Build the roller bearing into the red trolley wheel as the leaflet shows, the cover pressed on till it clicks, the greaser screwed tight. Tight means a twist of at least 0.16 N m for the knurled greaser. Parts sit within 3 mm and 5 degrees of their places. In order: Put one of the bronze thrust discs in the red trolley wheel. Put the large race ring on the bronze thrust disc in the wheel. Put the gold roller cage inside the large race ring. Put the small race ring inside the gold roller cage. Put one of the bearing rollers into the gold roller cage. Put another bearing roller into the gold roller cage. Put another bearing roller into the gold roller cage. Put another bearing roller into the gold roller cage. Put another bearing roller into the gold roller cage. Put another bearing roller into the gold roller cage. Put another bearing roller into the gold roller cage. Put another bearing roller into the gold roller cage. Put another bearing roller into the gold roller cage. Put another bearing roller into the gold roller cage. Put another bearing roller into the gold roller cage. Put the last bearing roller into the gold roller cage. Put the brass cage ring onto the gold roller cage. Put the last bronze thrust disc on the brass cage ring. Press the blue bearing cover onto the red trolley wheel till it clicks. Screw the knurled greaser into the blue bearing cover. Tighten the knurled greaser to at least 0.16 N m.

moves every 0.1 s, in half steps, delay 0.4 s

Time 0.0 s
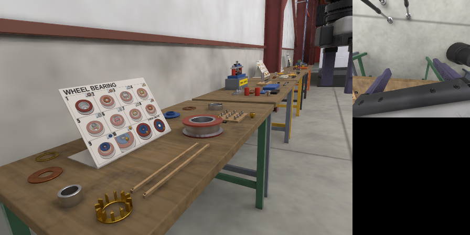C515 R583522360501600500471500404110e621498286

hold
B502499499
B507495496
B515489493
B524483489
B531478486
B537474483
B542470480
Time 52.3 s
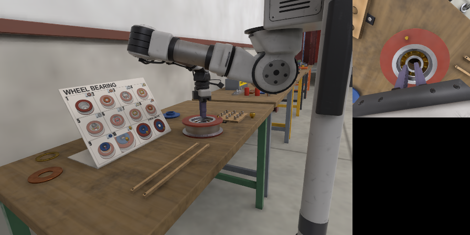C515 R528566488500600500516500401023e477487416

R560508592502514500500
R557518588502514500500
R553530581502514500500
R539540561502512500500
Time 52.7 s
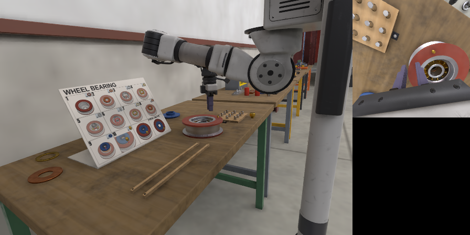C515 R540564506500600499507499400023e486488436

R522546536502508500500
R508536517502506502500
R503518505
hold
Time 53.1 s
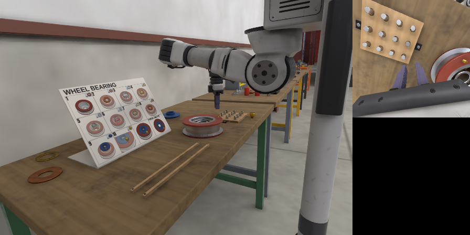C515 R551567524500600499496499400023e497494453

hold
R498500498
R495508495
R491516494
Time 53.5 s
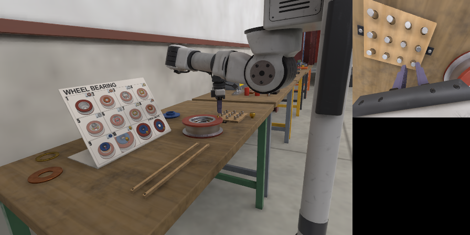C515 R555574529500600500491500400023e501499458

R493522495
R497524496
R500516498
R500506500
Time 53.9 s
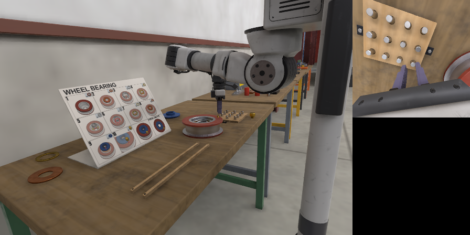C515 R555575529500600500492500400023e501499458

hold
R500500500500500500487
hold
hold
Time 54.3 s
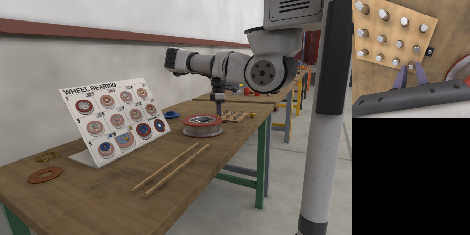C515 R553579528500600500492500400023e500501457

hold
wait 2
R500486500
R502458500500500500497
R499438494500500500497
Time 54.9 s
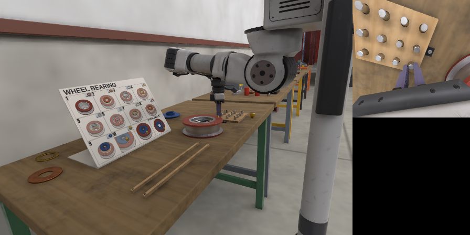C515 R553579528500600500492500400013e500501458

R495434485500500500497
R485442468500500500497
R477452446500500500506
R467466429
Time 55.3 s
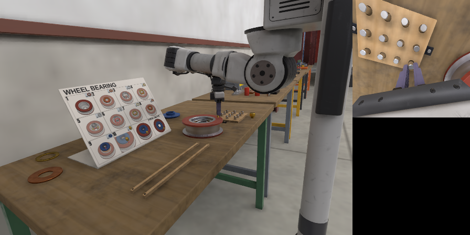C515 R553576528500600500492500400013e500499457

R462480416
R460492412
R459498410498500498500
R459502410
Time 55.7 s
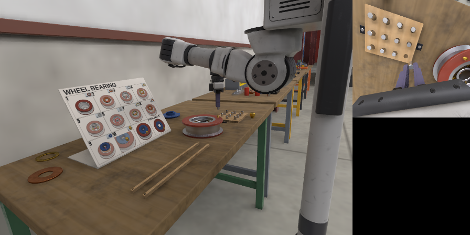C515 R551563522500600501492501400013e495491450

R459506408
R462512416
R468520431498500500500
R479526455
